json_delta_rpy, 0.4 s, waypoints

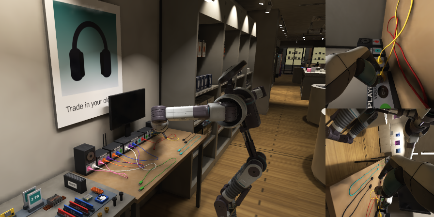R 416 -341 138, 61 44 -66, -50 86 11, 16, tips 21 33 153, 23 84 155, 9 54 92. L 828 -48 59, 80 -6 -59, -4 99 -16, 2, tips 18 -40 153, 25 -69 155, 9 -56 79. Base. Camera -318 1760 835, 49 -84 -24, -86 -50 1

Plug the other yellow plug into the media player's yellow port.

{"right": {"position": {"x": 0.9, "y": -0.4, "z": -0.7}, "grip": 0.14, "thumb": {"thumb_x": 0.3, "thumb_y": -0.4, "thumb_z": 0.0}, "index": {"index_x": -0.1, "index_y": 0.0, "index_z": 0.0}, "middle": {"middle_x": 0.0, "middle_y": 0.1, "middle_z": 0.2}}, "left": {"position": {"x": 8.0, "y": -0.3, "z": -1.8}, "rotation": {"roll": 0.0, "pitch": 0.0, "yaw": 0.6}, "grip": 0.00, "thumb": {"thumb_x": 9.7, "thumb_y": -44.7, "thumb_z": -19.8}, "index": {"index_x": 7.5, "index_y": 38.0, "index_z": -20.9}, "middle": {"middle_x": 0.0, "middle_y": 0.5, "middle_z": -0.3}}, "base": {"forward": 0.1, "left": 0.0, "turn_left": 0.0}}
